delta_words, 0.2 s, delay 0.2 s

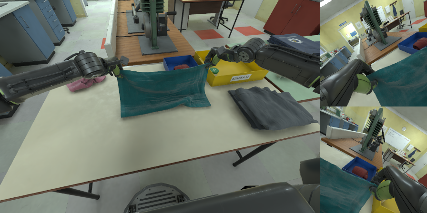R 244 361 578, -22 94 25, -16 -29 94, 0, tips 16 42 123, 22 56 126, 4 54 123, -12 50 122, -28 52 109. L -187 364 500, 14 94 30, 12 29 -95, 0, tips 16 -42 122, 21 -58 125, 4 -57 125, -12 -53 122, -28 -54 109. Base. Head -10 50. Camera 525, 0 77 64, 100 0 0

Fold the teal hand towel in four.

R left 7 down 28 away 43 tipnear 1t501512495i499489496m500499499r500500500 L left 8 down 29 away 42 tipnear 1t501487495i499510496m500503499r500500500 B500500500 E501500
